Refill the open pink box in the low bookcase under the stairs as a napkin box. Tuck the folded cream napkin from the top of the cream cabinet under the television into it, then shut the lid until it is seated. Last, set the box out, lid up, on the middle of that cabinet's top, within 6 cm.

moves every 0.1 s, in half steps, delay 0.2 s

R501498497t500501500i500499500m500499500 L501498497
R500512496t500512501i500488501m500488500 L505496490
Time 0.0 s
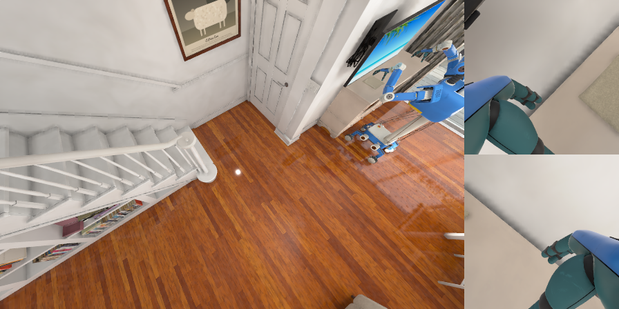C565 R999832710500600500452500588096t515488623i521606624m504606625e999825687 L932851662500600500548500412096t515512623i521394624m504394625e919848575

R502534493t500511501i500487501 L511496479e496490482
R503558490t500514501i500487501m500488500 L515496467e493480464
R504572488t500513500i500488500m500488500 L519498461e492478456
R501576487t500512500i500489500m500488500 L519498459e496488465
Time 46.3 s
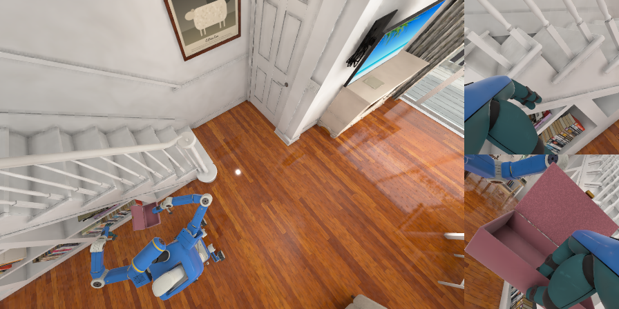C565 R308878283462592487413460471000t514532624i520546624m503548623e428845304 L222868247495600508555509417096t515512623i521394624m504394625e220874160

B498490500
B497485500
B497481500
B496477500
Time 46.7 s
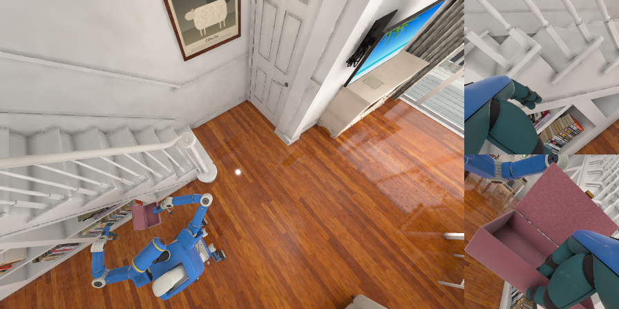C565 R310878284463592487413460471000t514532624i520546624m503548623e432845305 L224869248495600508555509417096t515512623i521394624m504394625e224874161

B495472500
B493468501
B493464501
B492460500
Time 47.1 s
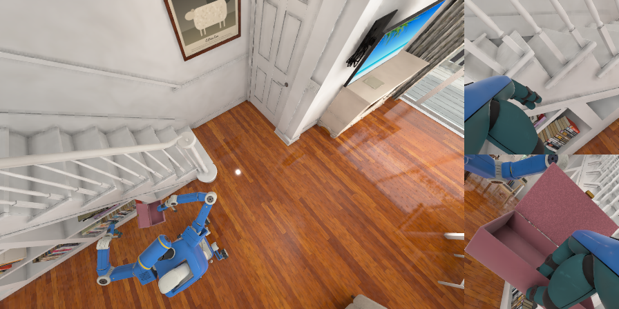C565 R321878289462592487413460471000t514532624i520546624m503548623e442845310 L235869253495600508555509417096t515512623i521394624m504394625e234874166

B492456500
B491453500
B490449500
B489445500
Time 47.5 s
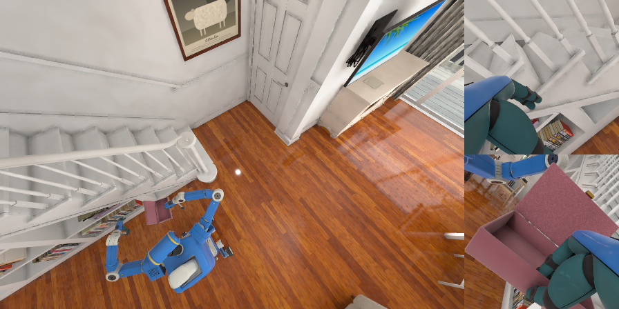C565 R340878297462592487413460471000t514532624i520546624m503548623e459845317 L255869261495600508555509417096t515512623i521394624m504394625e251874173

B489442500
B488440500
B488437500
B487434500
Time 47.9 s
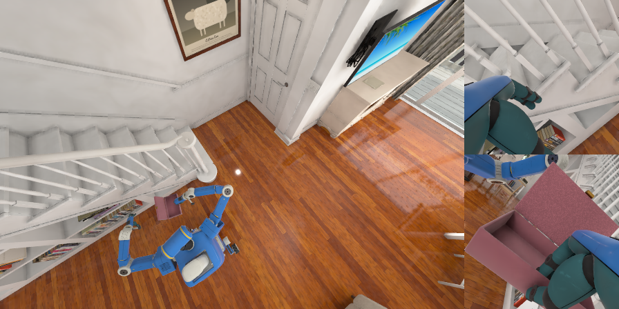C565 R364878306462592487413460471000t514532624i520546624m503548623e482845326 L278869270495600508555509417096t515512623i521394624m504394625e274874182

B487432500
B486430500
B487429500
B486426500
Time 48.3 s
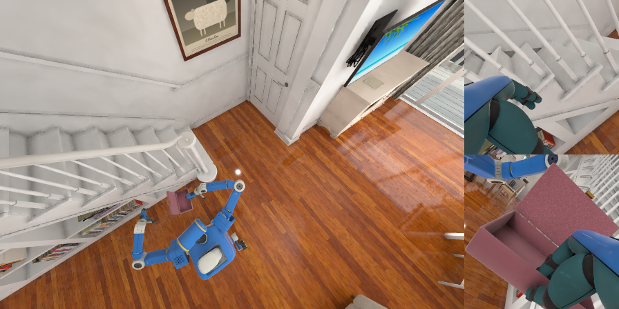C565 R391878318462592487413460471000t514532624i520546624m503548623e508845337 L305869282495600508555509417096t515512623i521394624m504394625e300874193

B486425500
Rt507530487 B485425500
B485424500
B485423501
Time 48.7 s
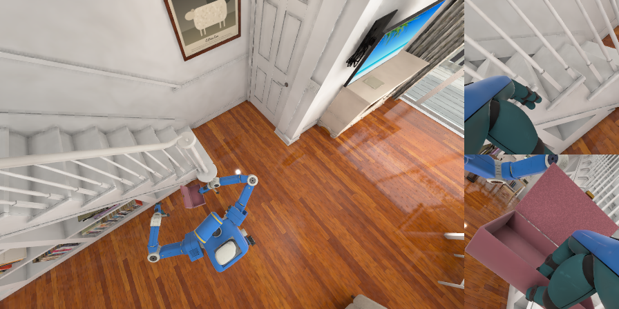C565 R417878329462592487413460471000t514532624i520546624m503548623e537845350 L331869292495600508555509417096t515512623i521394624m504394625e330874205

B485422501
B485424500
B485423500
B486424500
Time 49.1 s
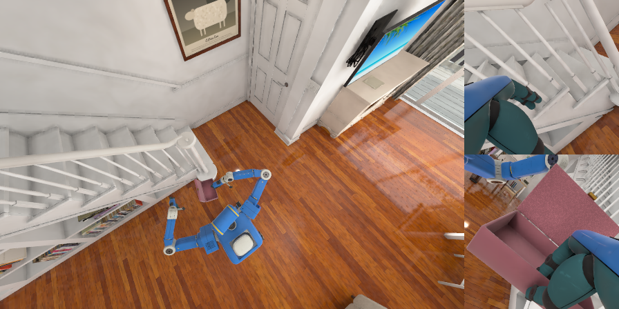C565 R447878341462592487413460471000t515532624i520546624m503547623e568845362 L361869305495600508555509417096t515512623i521394624m504394625e360874218

B486425500
B486426500
B486427500
B486429500
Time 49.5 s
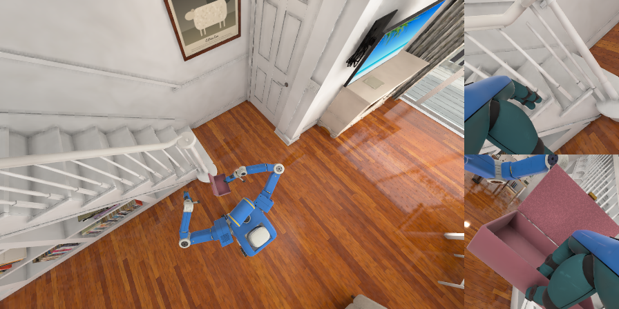C565 R480878355462592487413460471000t515532624i520546624m503547623e597845375 L395869319495600508555509417096t515512623i521394624m504394625e390874230

B486431500
B487433500
B487435500
B488437500
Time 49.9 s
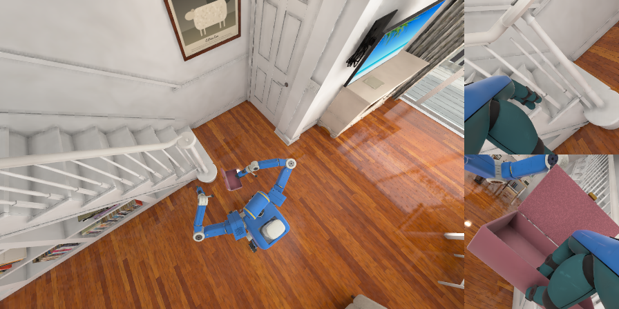C565 R505878365462592487413460471000t515532624i520546624m503547623e625845386 L419869329495600508555509417096t515512623i521394624m504394625e417874242

B488440500
B489444500
B490446500
B491450500
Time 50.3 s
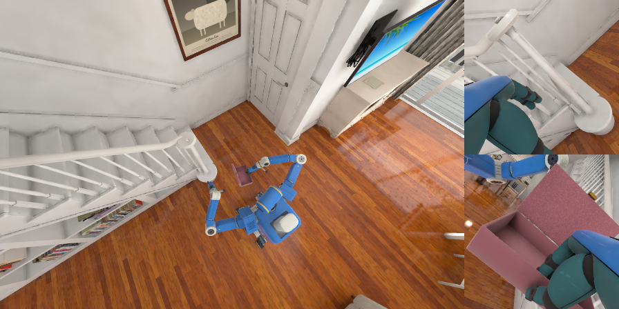C565 R529878375462592487413460471000t515532624i520546624m503547623e649845396 L443869339495600507555509417096t515512623i521394624m504394625e441874251

B491453500
B491457500
B492461500
B493465500
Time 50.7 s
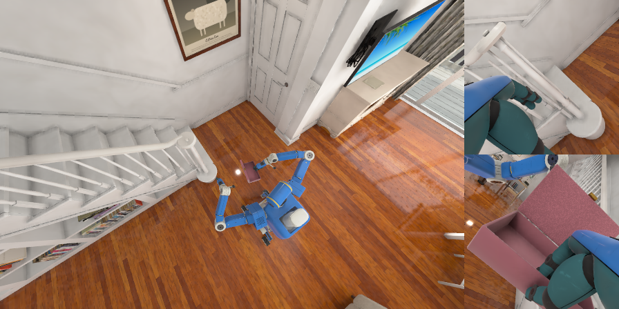C565 R549878384462592487413460471000t515532624i520546624m503547623e668845404 L464869348495600507555509417096t515512623i521394624m504394625e460874259

B494469500
B495473500
Rt505530487i498480489m502491495 B496478500
B497482501
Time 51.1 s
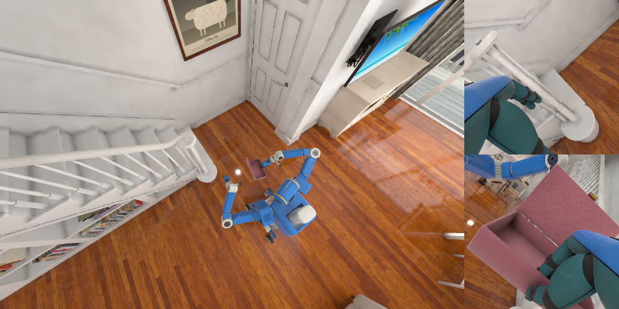C565 R560878388462592487413460471000t515532624i520546624m503547623e680845409 L474868352495600507555509417096t515512623i521394624m504394625e473874265

Rm501492495 B498486500
Rm500495497 B498490500
hold
Rm500493496 B499498500
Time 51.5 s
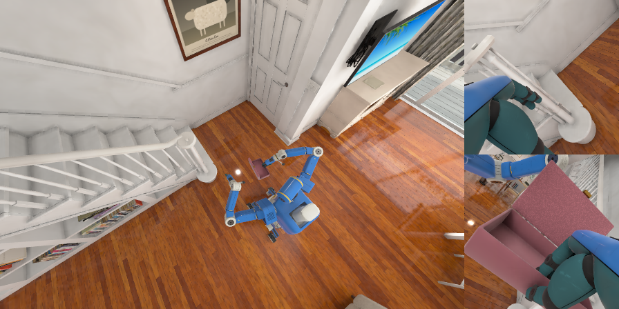C565 R566878391462592487413460471000t515533624i521546624m505549624e686845412 L480869355495600507555509417096t515512623i521394624m504394625e479874267

B499496500
B499491500
Rt507530487m501490494 B498487500
B497482500
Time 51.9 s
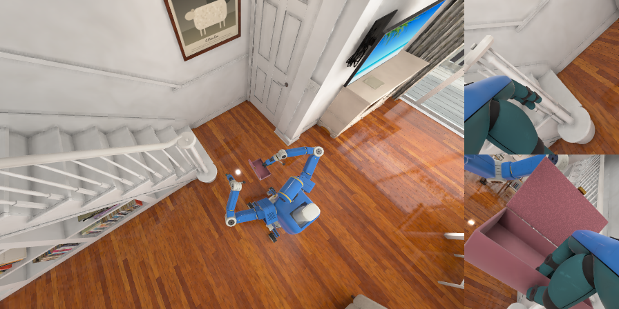C565 R567878391463592487413460471000t514533624i521546624m503549624e688845413 L481869355495600508555509417096t515512623i521394624m504394625e480874268

Rm502489493 B496478501
Rm503488492 B495474501
Rm502490494 B494470500
Rm500493496 B494466500
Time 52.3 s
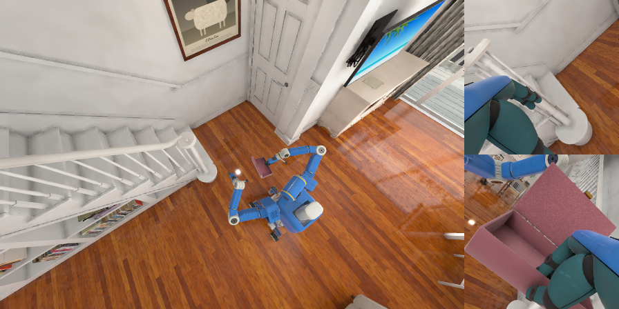C565 R575878395462592487413460471000t515533624i521546624m505548623e696845416 L489869358495600508555509417096t515512623i521394624m504394625e489874271

B494462501
B493458501
B491454500
B491451500
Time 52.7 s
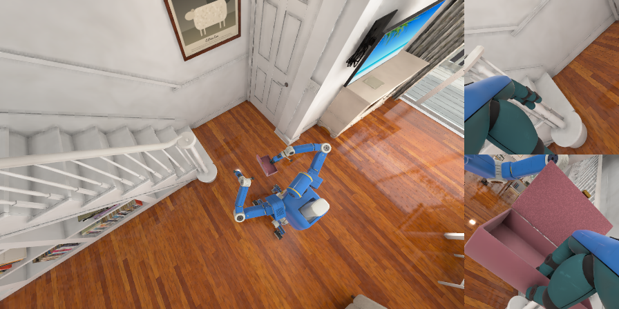C565 R592878402462592487413460471000t515533624i521546624m505549624e711845423 L506869366495600508555509417096t515512623i521394624m504394625e503874278

B490447501
B490444501
B489440501
B489438501
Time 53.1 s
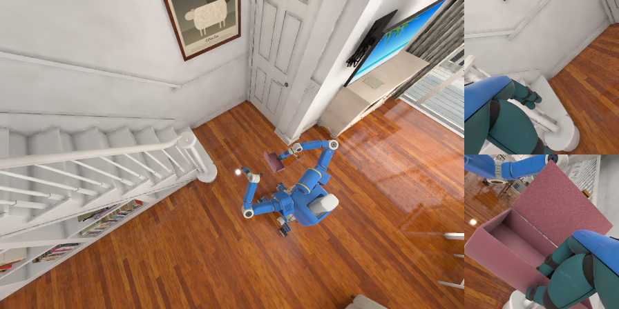C565 R610878410462592487413460471000t515533624i521546624m505549624e731845432 L524869373495600508555509417096t515512623i521394624m504394625e524874286

B489436501
B488433500
Rt507530487m500492495 B488431500
B487430501
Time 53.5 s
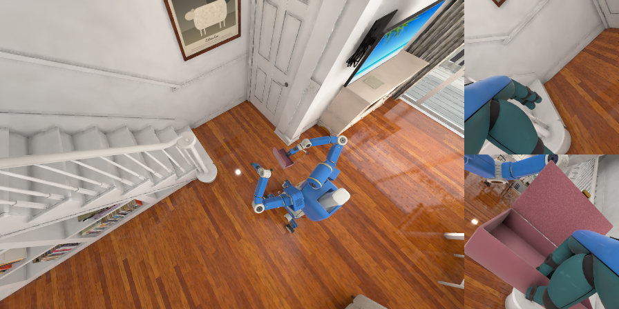C565 R635878421462592487413460471000t515533624i521546624m505549624e755845443 L549869384495600508556509417096t515512623i521394624m504394625e549874297

B487427501
Rm501490494 B487426501
B487424501
Rm500492495 B486424501
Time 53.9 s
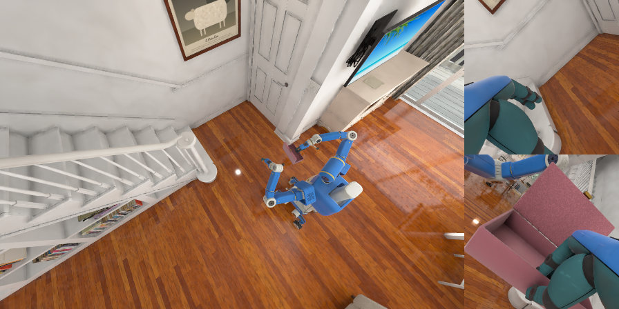C565 R666878435462592487413460470000t515533624i521546624m506549624e783845456 L581869398495600508556509418096t515512623i521394624m504394625e577874309

Rm497497498 B486424501
Rm498495497 B486423501
Rm501491494 B486422501
B486423501
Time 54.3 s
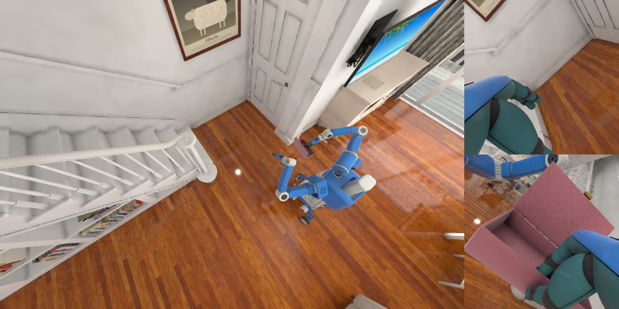C565 R696878448462592487413460470000t515533624i521547624m505550624e813845469 L611869411495600508556509418096t515512623i521394624m504394625e607874322

Rm499492495 B486423501
Rt507530487m497496498 B487424501
B487425501
Rm499492495 B487426501
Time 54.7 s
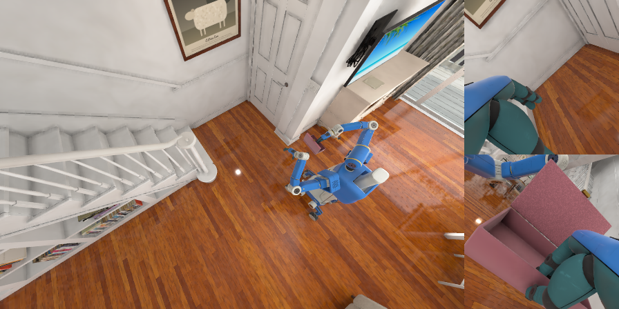C565 R726878461462592487413460470000t515533624i521547624m506550624e842845483 L641869424495600508556509418096t515512623i521394624m504394625e637874335

B486427501
Rm500490494 B487428501
B487430500
B488432500
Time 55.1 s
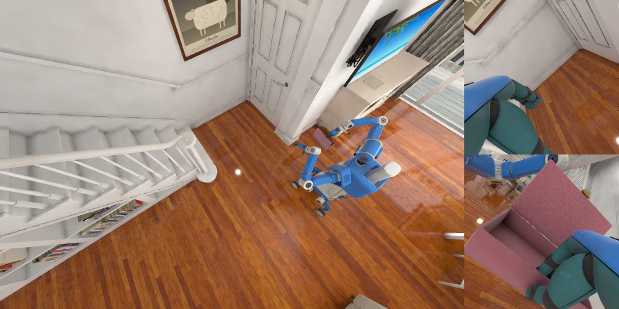C565 R750878472462592486414460470000t515533624i521547624m505549624e870845496 L665869435495600508557509418096t515512623i521394624m504394625e665874347

B488435501
B489437501
Rt508530487m499492495 B489440501
B490443501
